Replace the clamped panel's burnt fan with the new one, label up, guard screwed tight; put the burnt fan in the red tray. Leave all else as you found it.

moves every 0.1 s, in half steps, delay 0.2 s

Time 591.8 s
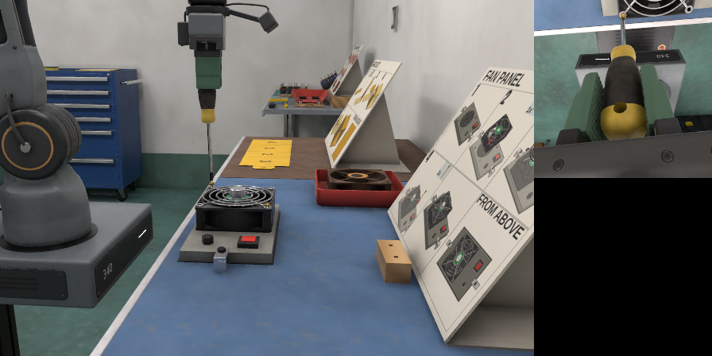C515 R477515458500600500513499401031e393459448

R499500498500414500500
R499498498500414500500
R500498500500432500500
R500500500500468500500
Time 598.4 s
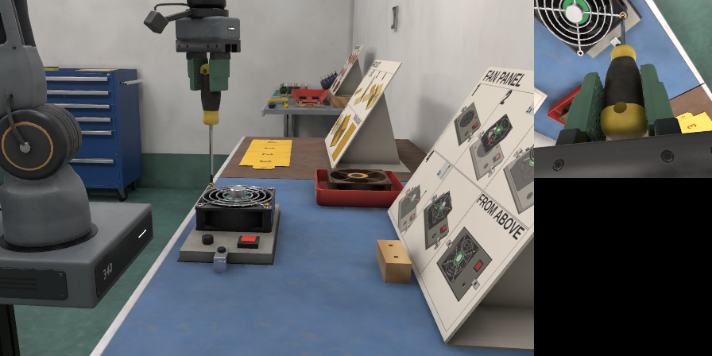C515 R476516458500600500416500554031e392459448

hold
hold
hold
hold
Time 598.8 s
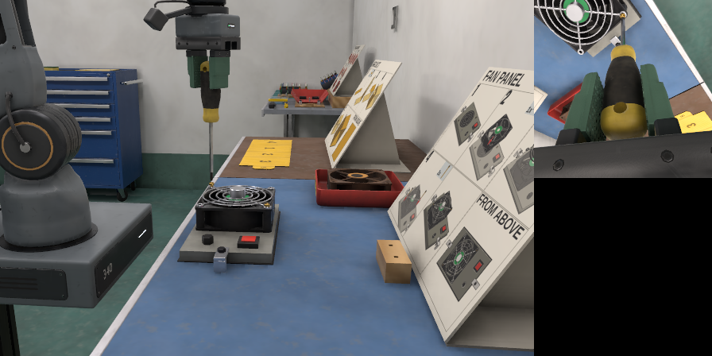C515 R476515458500600500416500554031e392459448

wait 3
R500500500500480500500
R500498500500446500500
R500498500500424500500
R500500500500416500500
R500500500500414500500
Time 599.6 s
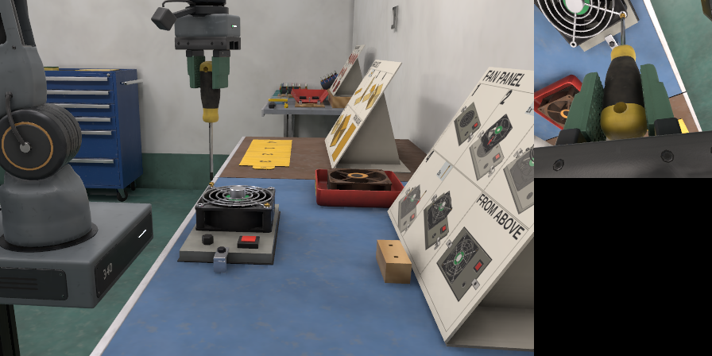C515 R476515458500600500405500530031e392459448

R500500500500414500500
R500498500500414500500
R499498498500414500500
R499500498500414500500
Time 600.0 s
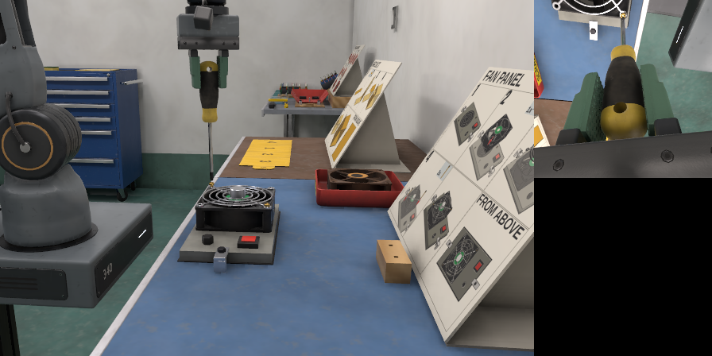C515 R476515458501600500405500467031e392459448

R499500498500414500500
R501500502498414501500
R501498502498416501500
R500500500500414500500
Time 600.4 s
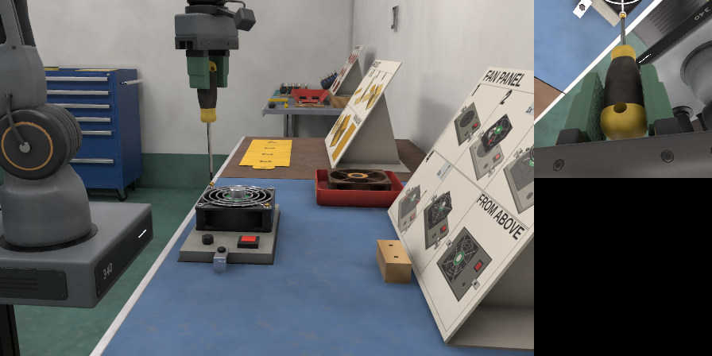C515 R476515458501600500444500417031e392459448

R498500501500414500500
R499500498500414500500
R499500498500414500500
R499500498500414500500
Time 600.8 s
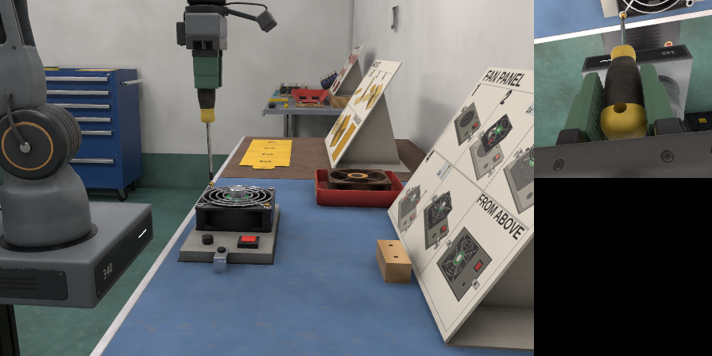C515 R476515458501600500504500400031e392459448

R501500502498414501500
R501498504498414501500
R500498500500414500500
R500500500500434500500
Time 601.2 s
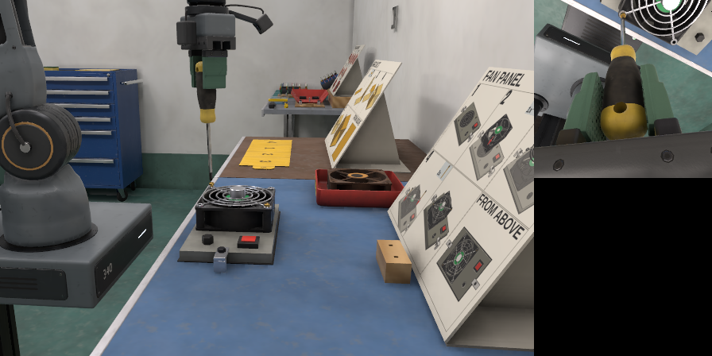C515 R476515459500600500563499423031e392459448

R500500500500468500500
hold
hold
R500500500500500500500
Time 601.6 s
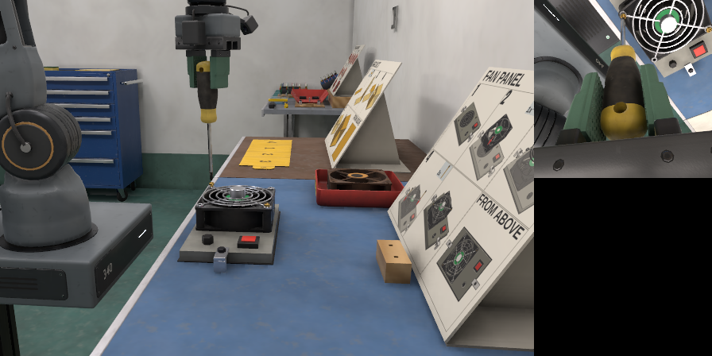C515 R476515459500600500588500452031e392459448

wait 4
R499498498
hold
hold
R502500499
hold
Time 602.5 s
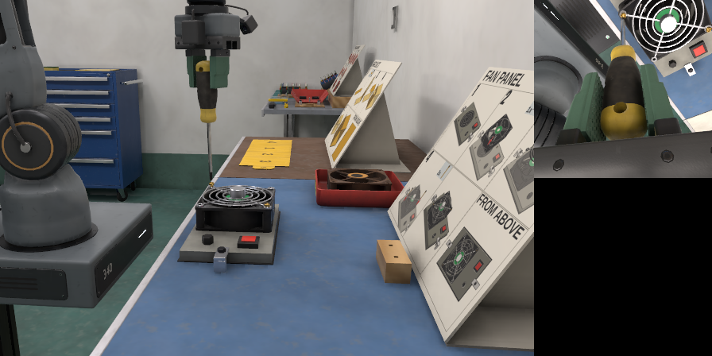C515 R476515459500600500588500452031e392459448

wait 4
R500502500
R500504500
R500506500
hold
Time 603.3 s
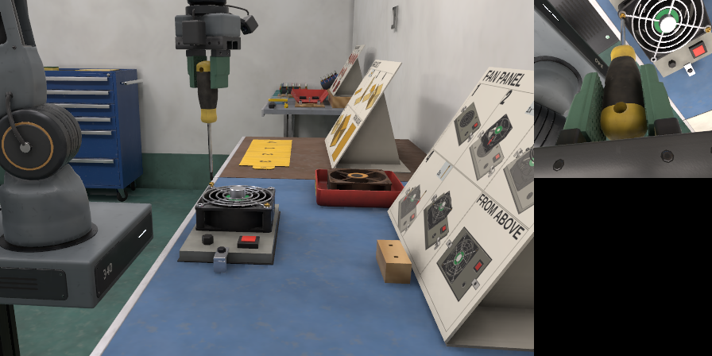C515 R476515459501600500588500452031e392459448

R499504498
R499504498
R500504500
R500506500
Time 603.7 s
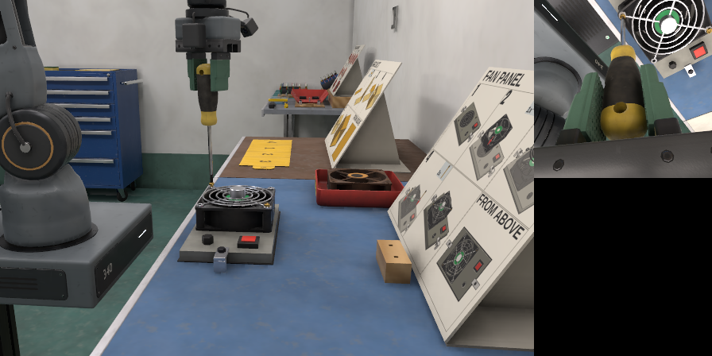C515 R476516458500600500588500452031e392459448

R500504500
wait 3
R500506500
hold
hold
R500508500500512500500
R500508500500532500500
R500506500500548500500
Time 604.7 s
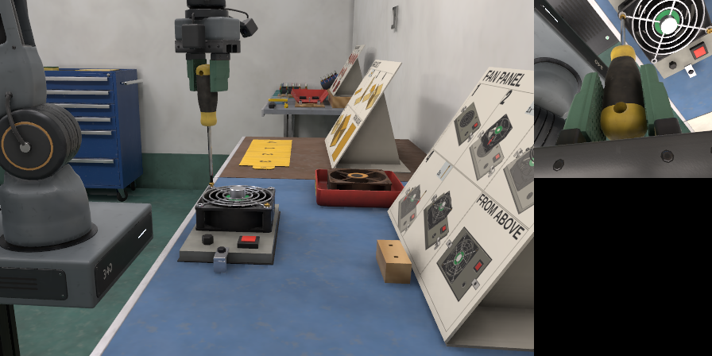C515 R476516458501600500588499452031e392459448

R502506499501554502500
R502506499501554502500
R500506500500554500500
R500506500500554500500
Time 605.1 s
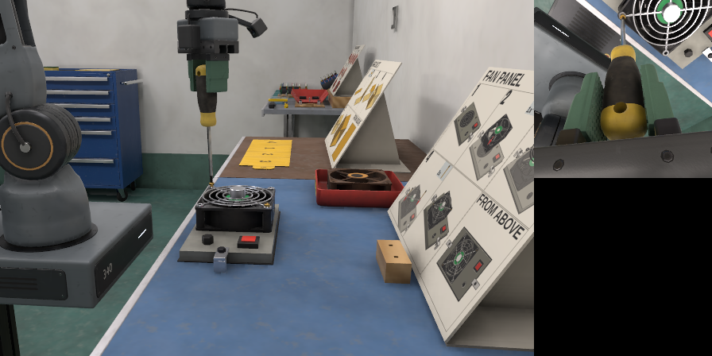C515 R476516458501600500570500428031e392459448

R500508500500556500500
R500508500500556500500
R500506500500556500500
R500506500500554500500
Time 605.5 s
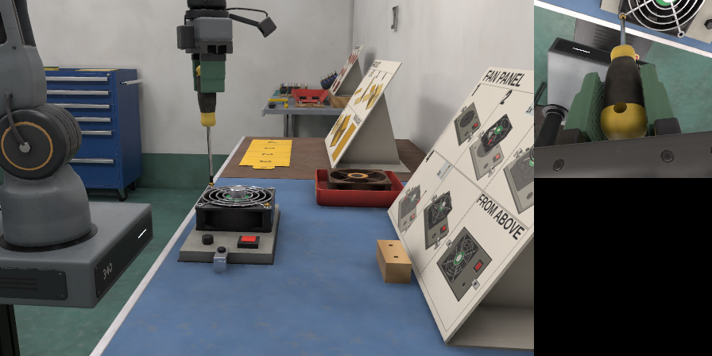C515 R476516458501600500536500407031e393459448

R500506500500554500500
R500508500500554500500
R500508500500554500500
R502506499501556502500
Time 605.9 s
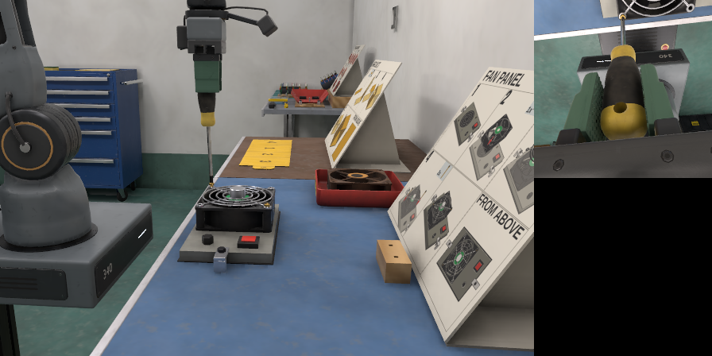C515 R476516458501600500496500400031e392459448

R500506500500554500500
R500508500500554500500
R500508500500554500500
R502506499501556502500
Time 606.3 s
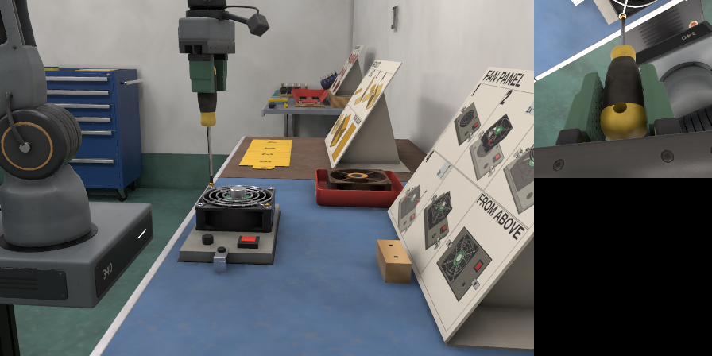C515 R476516458500600500458500409031e392459448

R500506500500554500500
R500508500500554500500
R500508500500554500500
R500506500500556500500
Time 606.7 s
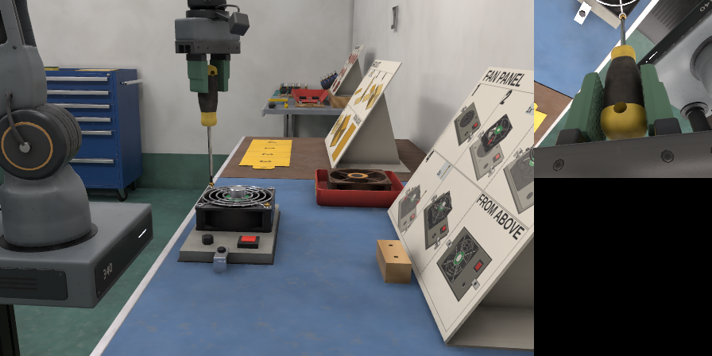C515 R476517458500600500426500433031e392459448

R500506500500554500500
R500508500500554500500
R502508499501556502500
R500506500500556500500
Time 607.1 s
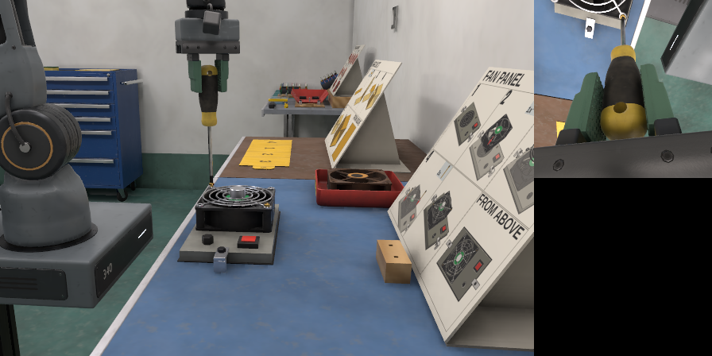C515 R476517458501600500406501467031e392459448

R500508500500554500500
R500508500500554500500
R500506500500554500500
R500506500500554500500
